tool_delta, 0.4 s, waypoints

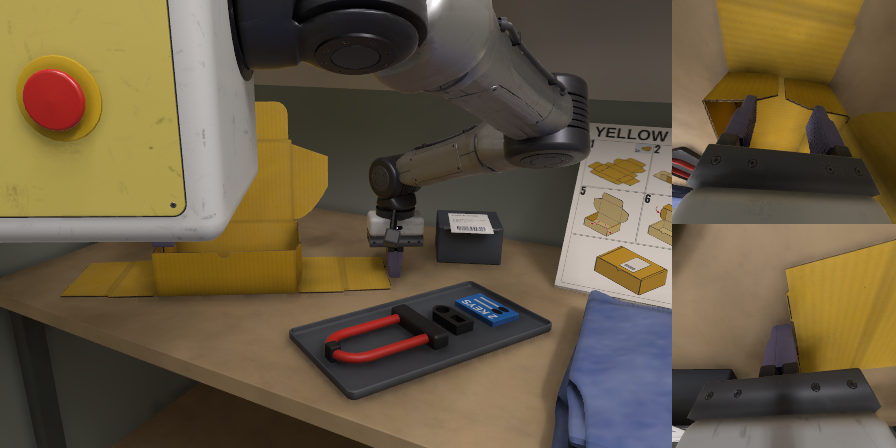R 103 404 966, 0 100 0, -100 0 -4, 0. L -299 331 959, 0 100 2, -1 -2 100, 63. Base. Camera 417, 0 31 95, 100 1 0

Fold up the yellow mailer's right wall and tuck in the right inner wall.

R501509492500500500500 L501499511502499500501 B500500500
